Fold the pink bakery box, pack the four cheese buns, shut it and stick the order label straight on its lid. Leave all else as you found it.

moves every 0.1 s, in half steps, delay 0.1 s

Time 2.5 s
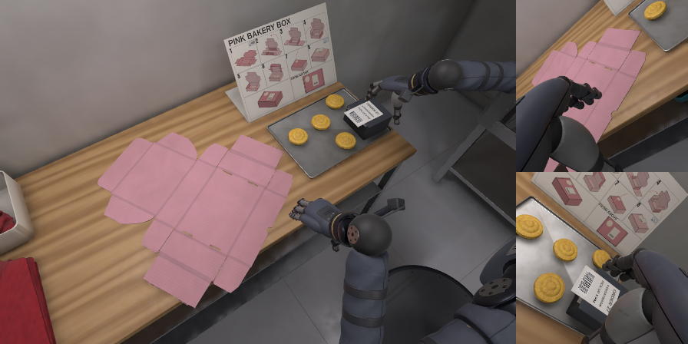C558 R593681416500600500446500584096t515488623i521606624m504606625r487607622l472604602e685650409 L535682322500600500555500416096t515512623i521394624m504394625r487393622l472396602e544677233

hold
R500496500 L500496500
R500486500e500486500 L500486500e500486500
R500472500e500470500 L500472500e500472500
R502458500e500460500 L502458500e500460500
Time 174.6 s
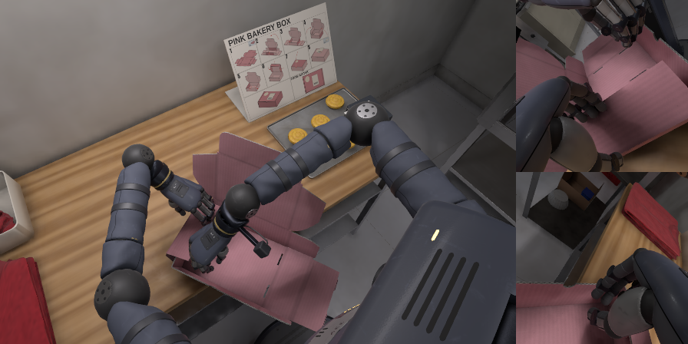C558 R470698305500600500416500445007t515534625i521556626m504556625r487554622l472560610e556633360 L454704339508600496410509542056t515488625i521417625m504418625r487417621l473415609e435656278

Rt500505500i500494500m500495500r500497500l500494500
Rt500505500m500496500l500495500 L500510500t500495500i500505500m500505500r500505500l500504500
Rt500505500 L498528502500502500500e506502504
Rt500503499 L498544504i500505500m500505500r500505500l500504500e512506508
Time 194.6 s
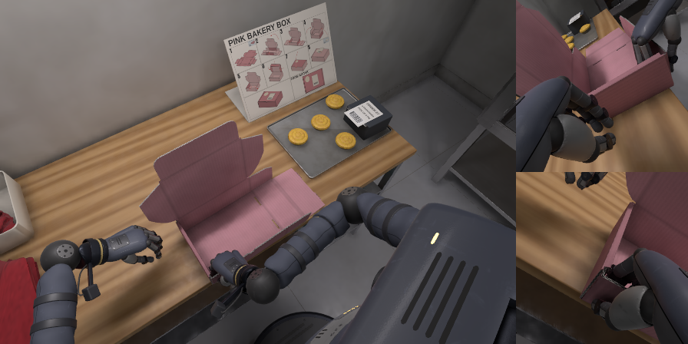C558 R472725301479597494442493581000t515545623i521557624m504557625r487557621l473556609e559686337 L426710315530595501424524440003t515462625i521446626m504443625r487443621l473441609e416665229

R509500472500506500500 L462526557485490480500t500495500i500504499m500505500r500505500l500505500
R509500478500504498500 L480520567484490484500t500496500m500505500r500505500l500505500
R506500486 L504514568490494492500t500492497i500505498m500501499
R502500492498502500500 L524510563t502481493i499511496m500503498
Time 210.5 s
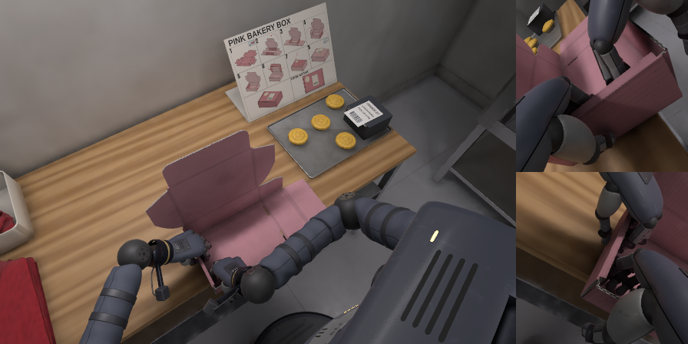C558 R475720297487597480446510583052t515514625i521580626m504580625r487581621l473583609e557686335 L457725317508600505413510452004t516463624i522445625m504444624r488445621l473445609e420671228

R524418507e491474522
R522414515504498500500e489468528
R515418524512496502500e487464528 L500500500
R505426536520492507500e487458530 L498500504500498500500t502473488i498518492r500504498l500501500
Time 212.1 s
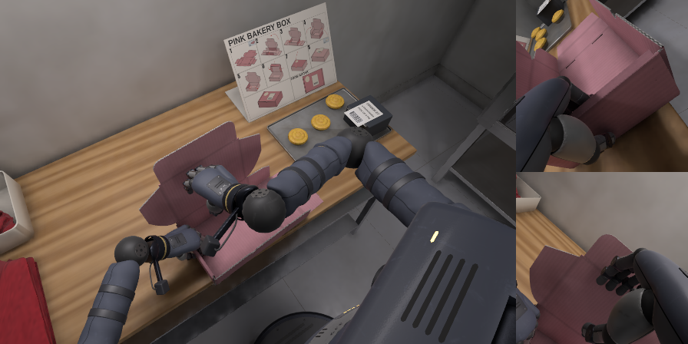C558 R465655332473594522432465564052t515514625i521580626m504580625r487581621l473583609e552646356 L454725321508599506416510446003t516463624i521445625m504445624r487446621l472445609e420671230

R465418543506496502500e488448504 L500500500
R475442529504496502500
R490476512
hold
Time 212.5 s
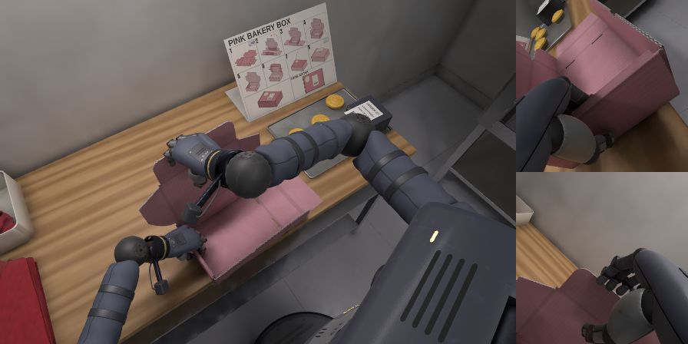C558 R460643338472593524430463561052t515514625i521580626m504581625r487581621l473583609e550638357 L454725321508599506416510446003t516463624i521445625m504445624r487446621l472445609e420671230

hold
hold
R473510535500492500500 Lt501473488m501505498l501502500
R448520565500482500500 Lt500480492i499513495m501503499r501503499
R452534565500484500500 Lt499486495i499510496m501501500r501502499
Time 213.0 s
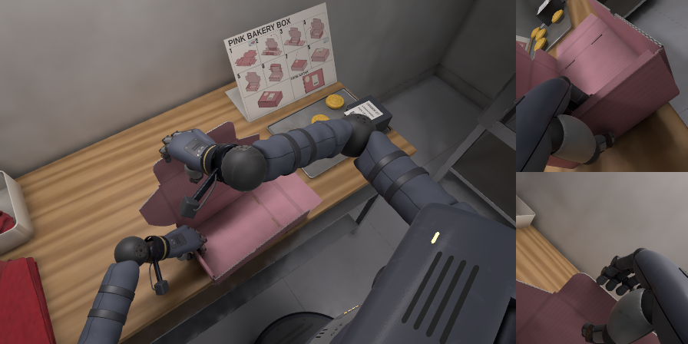C558 R456644343471593523428463558052t515514625i521580626m504581625r487581621l473583609e551639357 L454725320508599506416510446004t515463624i521444625m504445624r487446621l472446609e420671230

R467546545500488502500 Lt498490497i499508497
R483552520 Lt498493498i499506498m500500501r500501500
R498550500 Lt498494498i500505498m500499500l500501500
R515530482500498500500e514514502 Lt499495498
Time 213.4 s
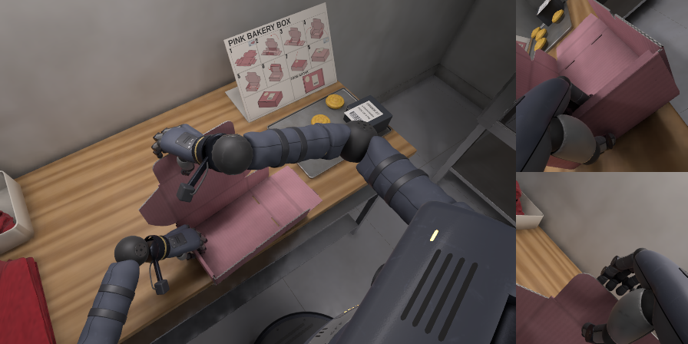C558 R450655350469593521424463553052t515514625i521580626m504581625r487581621l473583609e554647357 L454725321508599506416510446006t515464624i521444626m505444625r488445621l472446609e420671230

R525510471500496500500 Lt499496499i500504499
R531500465500494500500 Lt500496499i500503499
R533502463500492500500 Lt500497499
R531504463500492500500
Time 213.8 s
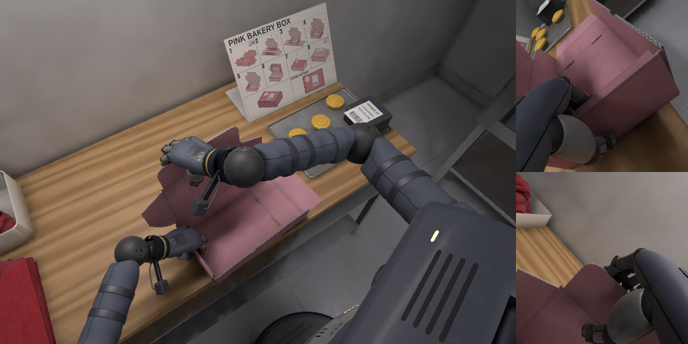C558 R456656343468593520421462549052t515514625i521581626m504581625r487581621l473583609e558648358 L454725321508599506416510446007t515465624i521444626m505443624r487446621l472446610e420671230

R531506463500492500500 Lr501500500
R531506463500492498500
R529506467500494498500
R519504479500496500500 Lr499500500
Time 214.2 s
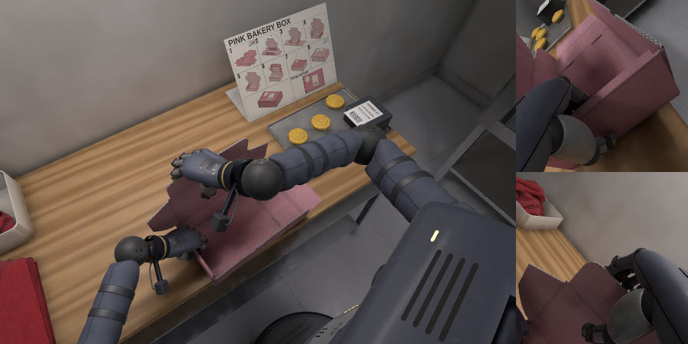C558 R462657336467593518419462545053t515514625i521581626m504581625r487581621l473583609e561650359 L454725321508599506416510446007t515465624i521444625m505443624r488445622l472446610e420671230

Ri499499499 Ll501500500
hold
Ri500498499
Lt499495499i499505498r500501500
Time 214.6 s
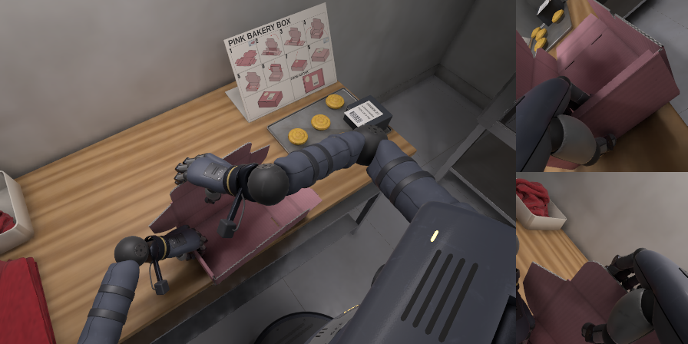C558 R463658334467593518419462544053t515513625i521581625m504581625r487581621l473583609e562651359 L454725321508599506416510446007t515465624i521444625m505443624r487445622l473446610e420671230

Ri500497500 Lt500486495i499510496m500502499r501502499l500501499
Lt502476491i499515494m500505498r501503499
Lt503471487i499518492m500507497r501504498l500502499
R498498502e500492502
R488494516500502500500e496488502
R477488529500504500500e490488500 Lt501472487m500505498r500503499
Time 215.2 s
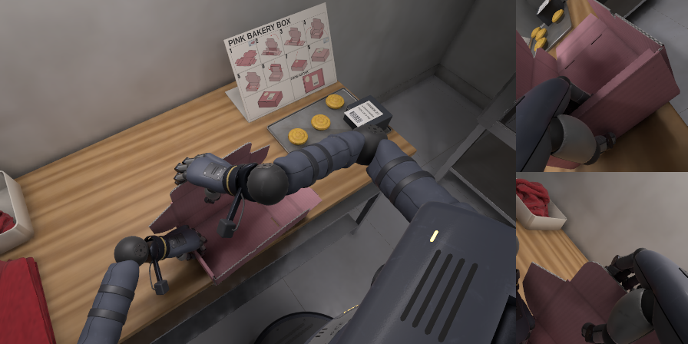C558 R463657335467593518419462544052t515513625i521580625m504581625r487581621l473583609e562649359 L454725321508599506416510446003t516463624i524445625m505445624r488446621l473447609e420671230

R473476531500506500500i500499501e484482500
R475464527500506500500
R481454517500506500500i500501501
R492450506500506500500i500501500
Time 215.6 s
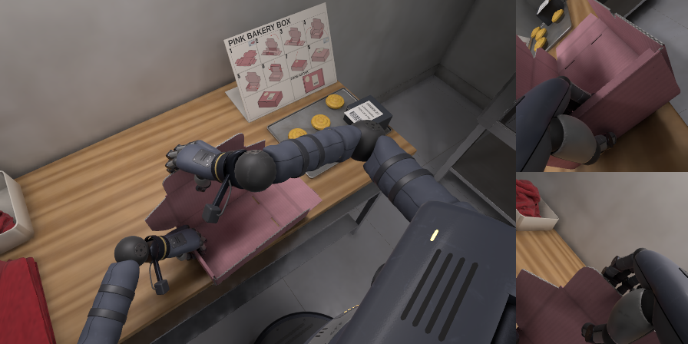C558 R458653341468593519420463547052t515513625i521579626m504581625r487581621l473583609e559646359 L454725321508600506416510446003t517463624i524445625m504445624r488446621l473447609e420671230

R508448486500508500500
R521452473500508500500
R517470478
hold
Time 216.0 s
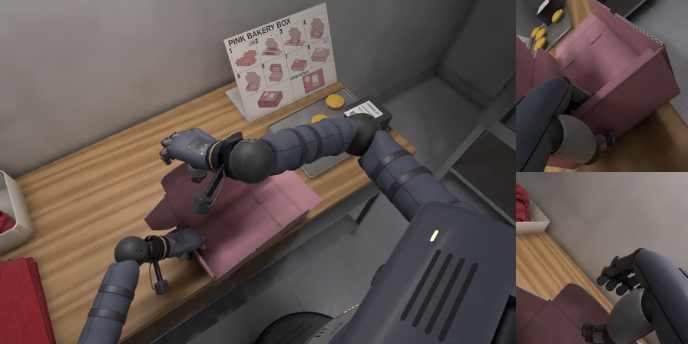C558 R459641338469593521423463552052t515513625i521580626m504581625r487581621l473583609e554639358 L454725321508599506416510446003t517463624i524445625m504445624r488446621l473447609e420671230

R500500500 Li495519491l501502500
hold
R502506496500502500500t500504500i500495500m500496500r500496500l500496500
R517534478494512500500t500505500m500495500r500495500l500495500 L498500502500502498500
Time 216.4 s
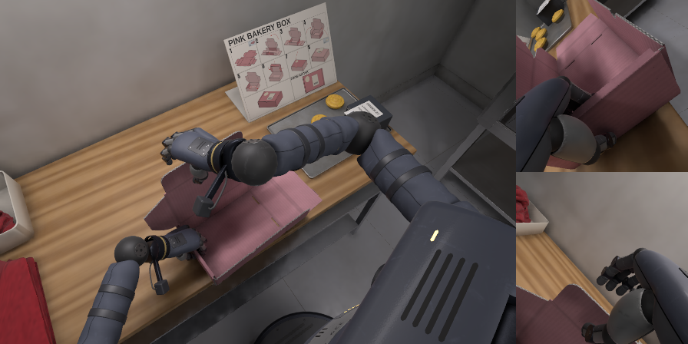C558 R460641338469593521423463552052t515513625i521580626m504580625r487581621l473583609e554639358 L454725321508599506416510446003t517464624i525445625m504445624r488446621l474447609e420671230

R529566459488522500500i500495500m500495500r500495500l500495500e494528494 L496500504500504498500
R532582449486524500500t500505500i500494500m500495500r500495500l500495500e492516494 L496500506500506500500
R528582447486522500500t500504500i500494500m500495500r500495500l500495500e488502494 L498500506500506500500
R524582445488518500500t500505500i500494500m500495500r500495500l500495500e484508492 L498500506500506500500
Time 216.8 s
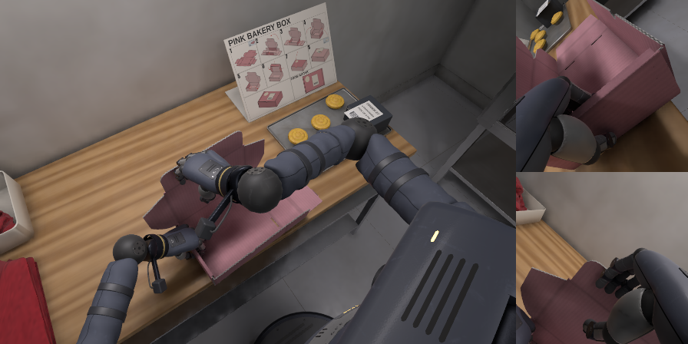C558 R465655329472594517432468566040t515519625i521573626m504574625r487574622l473576609e552643357 L453725322508599506415510449003t517464624i525445625m504445624r488447621l474447609e420672232

R520584445490516500500t500505500i500493500m500495500r500495500l500495500e478532483 L498500504
R516586442490514502500t500505500i500493500m500495500r500495500l500495500e475554473 L498500504500506500500t500472488r501503499l499501499
R512586442490512502500t500505500i500493500m500495500r500495500l500495500e475558469 L496500506500506500500
R514584442490512502500t500505500i500493500m500495500r500495500l500495500e477558467 L496500506500506500500
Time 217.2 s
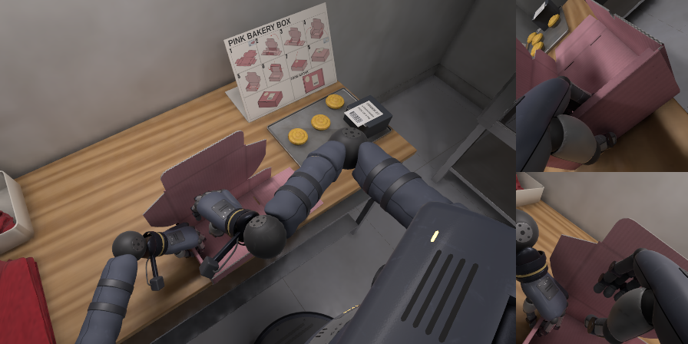C558 R469674316472595513440473575027t515525625i521565626m504568625r487568622l473570609e547652352 L453725323509599506413510452003t517464624i525445625m504446624r488447621l474448609e421672234

R514584442492512502500t500506500i500493500m500495500r500495500l500495500e479560463 L498500504
R514584442492512502500t500506500i500493500m500495500r500495500l500495500e483560461 L500500502500502500500
R514584444492512502500t500506500i500493500m500495500r500495500l500495500e487558460 L500500500500502500500t499472487i495520490l501501500
R513582454492510502500t500506500i500493500m500495500r500495500l499495500e495554464
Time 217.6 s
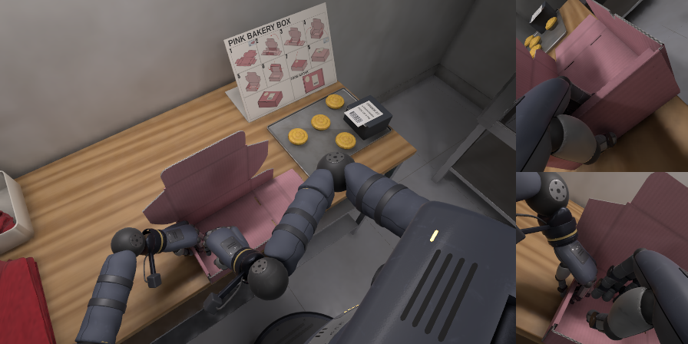C558 R472692304472596509448477582013t515531625i521556626m504562625r487562622l473564609e543665344 L452725323508599505412510454003t517464624i525445625m504446624r488447621l473447609e421671235

R509580466494506502500t500506500m500495500r500495500l499495500e509558468
R507576480t500506500m500495500r500495500l500495500 Lt500473488i498519491m500505497l501502499
R506568490t500506500m500494500r500495500l500495500
R500544504t500506500m500494500r500495500l500495500
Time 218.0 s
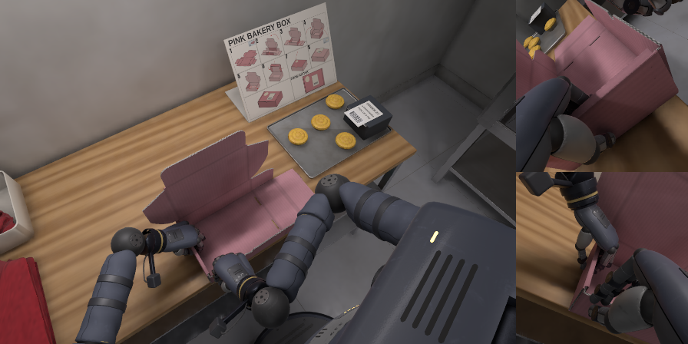C558 R474709297471596507452479585000t515538625i521551626m504556626r487556622l472558609e546675339 L452725323509599505412510454003t516463624i522445625m504445624r488447621l473447609e421672235

R492518512t500506498i500497499m500499499r500496500l500496500
R487504518t501515494i500492497m500498498
R489502520t501514495i500492497
R492502516t501508497i500495498m500503502 Li496520490l500501500
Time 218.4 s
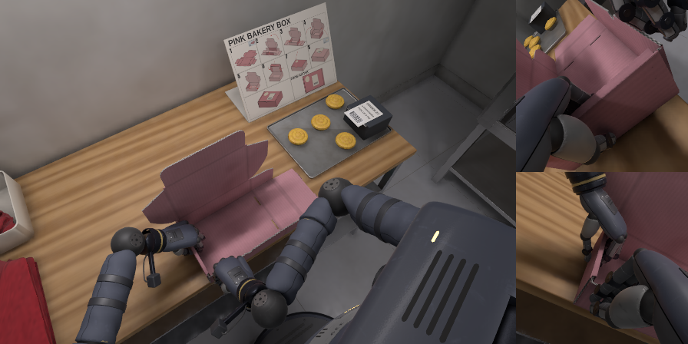C558 R473713299471596507451479585000t515542624i521551626m504547622r487551622l472553609e547676339 L452725323508600505412510454003t516464624i524445625m504445624r488447621l473448609e421672235

Rt500504499i499497499m500504503
hold
Li498519491m501506497l501501499
hold
Rm500504502
